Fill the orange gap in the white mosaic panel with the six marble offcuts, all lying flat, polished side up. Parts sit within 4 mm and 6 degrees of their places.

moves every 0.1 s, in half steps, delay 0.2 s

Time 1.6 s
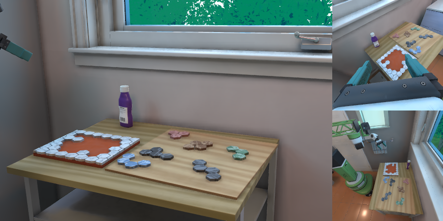C515 R390540567573556538548496412094e290525487

hold
B500496500
B500487500
B500475500
B500463500
B500454500
B500447500
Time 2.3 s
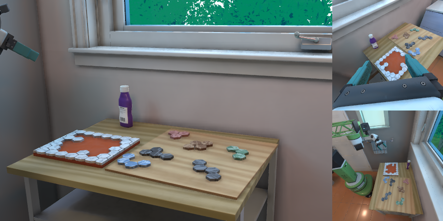C515 R400540564574556538548496412094e300525485

B500443500
B500443500
B500445499
B500450499
B500458500
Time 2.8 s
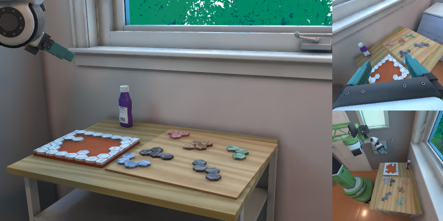C515 R430540558573556538548496412094e331525478

B500468500
B500479500
hold
hold
hold
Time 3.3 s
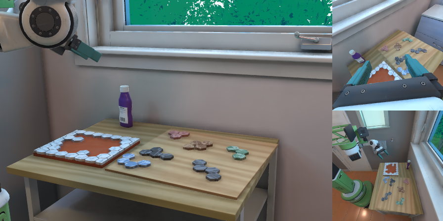C515 R446540554573557538548496412094e345525475

hold
hold
hold
R502526499500500500460
R503554498501502502460
R507572493501504506460
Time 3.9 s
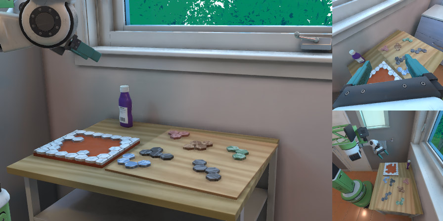C515 R445541555573557538548496412094e346526475

R512582488500508512500
R521584480501514516467
R529580475501520521500e502500541
R537578468501524525500e501486563
R539576464501528528500
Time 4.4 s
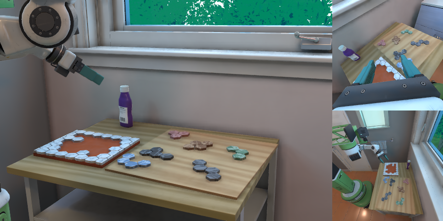C515 R448560552571561533542500409067e347534475

R539574464500530526500
R539572464499530524500
R541572463498532523500
R539574464498532523500e532510598
R539574464497534521500
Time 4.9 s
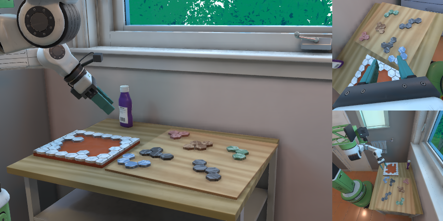C515 R459581543562577516517508402052e349533495

R539574464495534519500
R537574465494532518500
R534572467495530515500
R526562474495526510500e545524554
R519548481497518507500e535518537
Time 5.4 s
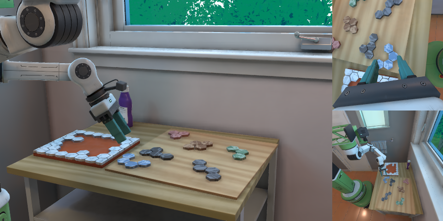C515 R470603532547588494481504402052e364541523

R511528491498510504500
R505514497
R502504499
R502500499500500500500
hold
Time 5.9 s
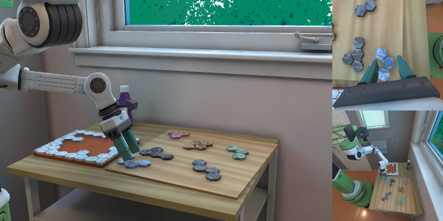C515 R474613529542590487469500405052e369544528

hold
hold
R500512500
R501526502
R501530502
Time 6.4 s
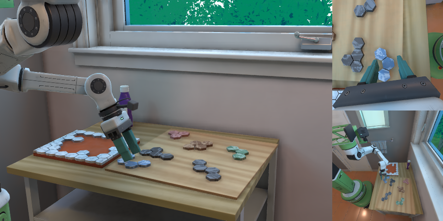C515 R474613529542590487469500405052e369544529

R500524500
R500514500
hold
hold
hold
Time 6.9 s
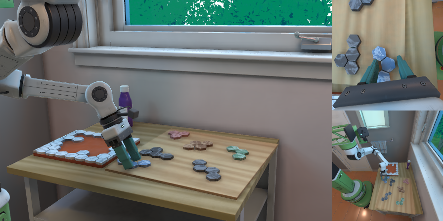C515 R475619529542590487469500405052e370548527

hold
R500498500500500500473
hold
hold
hold
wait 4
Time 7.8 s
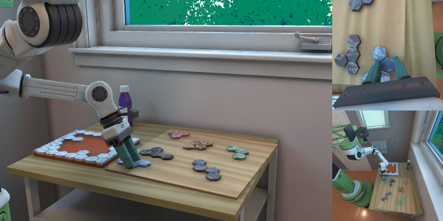C515 R475619529542590487469500405037e370548527

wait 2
R500486500500502500500
R498472501500504500500
R495464503502510499500
R491464508502516499500e495462519
R486474511500526500500
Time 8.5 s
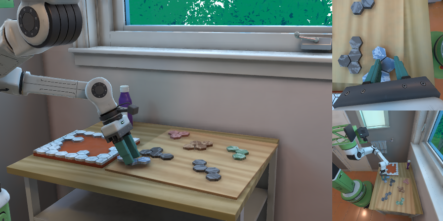C515 R474614530541590485466500406037e369545529

R482484516500534500500
R478492518500536500500
R477496516500538500500
R477498516500538500500
R477500519500538500500
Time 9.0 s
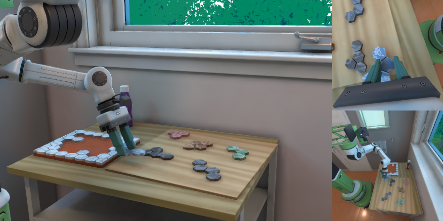C515 R470610533536590475442500418037e370537533

R477500519500538500500
R477500519500538500500
R477498519500538500500
R477498519500538500500e516482523
R477498519502538499500e516478523
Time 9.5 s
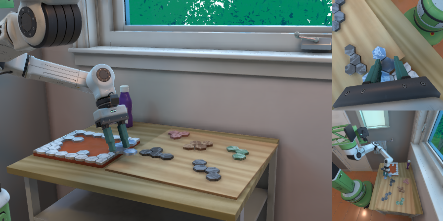C515 R462610539523590462415500447037e373533539

R477500519502538499500e517484520
R477500519500538500500
R475498520501538502500
R475498520501538502500
R476498522500538500500
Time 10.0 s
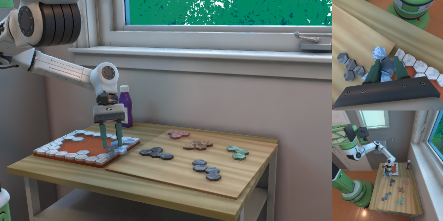C515 R457610543510590457403500477037e377529543

R478498521500538500500
R478498521500538500500
R476500522500538500500
R474500523500538500500e515480517
R476498522500538500500e519476519
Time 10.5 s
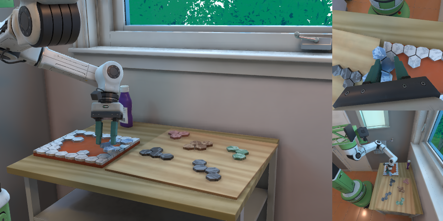C515 R450610549494590456401500513037e381526548

R476498522500538500500
R476498522500538500500
R476498522500538500500
R477498524502538499500
R477498524500538500500
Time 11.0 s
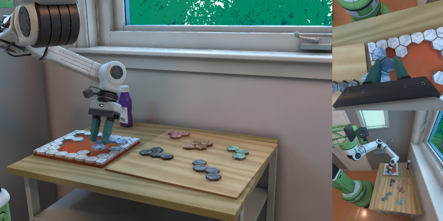C515 R443610556478590462414500551037e386521553

R477500524500538500500
R477500524500538500500e503506501
R477498524500538500500e499506498
R480498524500538500500e497496499
R478498525500538500500e495504496
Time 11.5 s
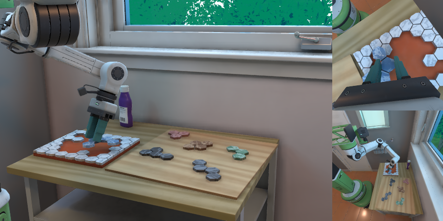C515 R437610562467590471435501576037e388520554

R478498525500538500500e491506494
R478500525500538500500
R480504524502538499500e492498495
R481508523500536500500e486512490
R482512520500532500500
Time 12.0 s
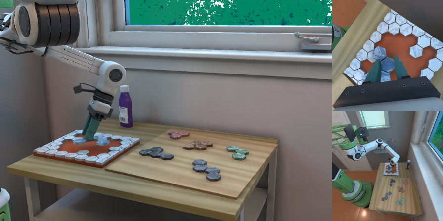C515 R430611570458590486470500595037e386520553

R485514518500526500500
R488514512500520500500
R494510506
R499506503500504500500
hold
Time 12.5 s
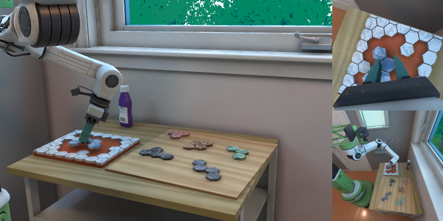C515 R427614574456590495491501600037e385521552

R500500500
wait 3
R500502500502500499500
R500506500
R500510500
R500510500
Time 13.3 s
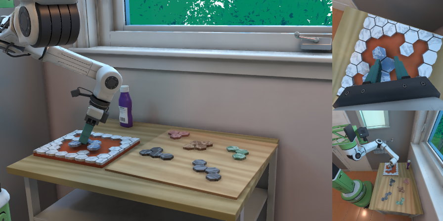C515 R427616574457590497492500600037e385522552

R500510500
R500506500
hold
hold
R502500499500500500515
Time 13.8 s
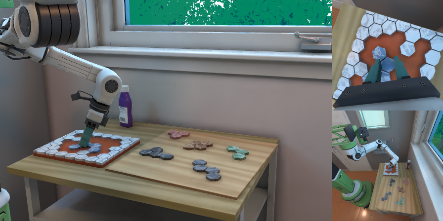C515 R427618574457590497492500600037e385524552

hold
hold
hold
hold
hold
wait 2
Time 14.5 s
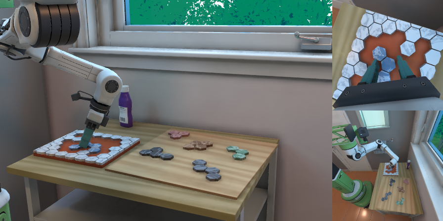C515 R427618574457590497492500600052e385524552

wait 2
R509484499501498497500
R523470500503498493500
R549466500504498488500
R576468498506496482500
R600476499507492477500e527506516
R614486498509492473500
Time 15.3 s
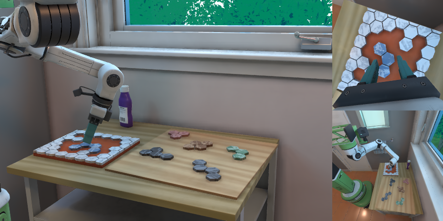C515 R433614574461592498490498600052e385522552

R621494498510492470500
R621500498508492471500
R619502499508492471500e544534515
R619500499508492471500e546532514
R619500499507492470500e548532513
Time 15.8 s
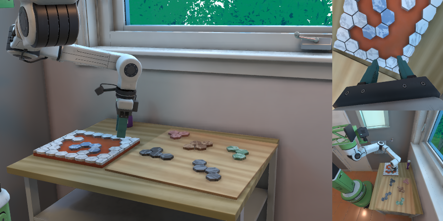C515 R463610574485599503482494598052e394529556

R621500498507492470500
R621498498507492470500
R621498498507492470500
R619502499505492471500e556536503
R619504499505492471500e558534502
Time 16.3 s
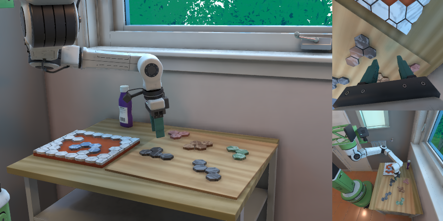C515 R496610573511599509473494596052e408538559

R615508499505494471500e557538498
R605514499504494472500e552540493
R583516501502494477500
R558516499502496485500
R533510501504498491500
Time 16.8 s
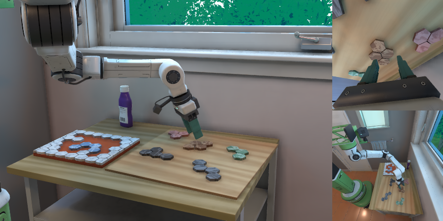C515 R529612573538591515465499594052e426550559

R514508500
R504504500501500497500
hold
hold
hold
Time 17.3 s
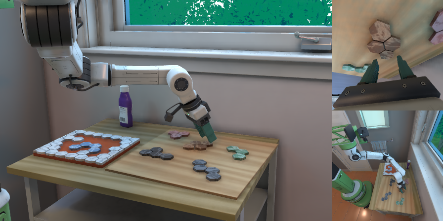C515 R536615573543589517463500593052e429553558

hold
R500506500
R501514502
R500518500
R500514500
R500508500
hold
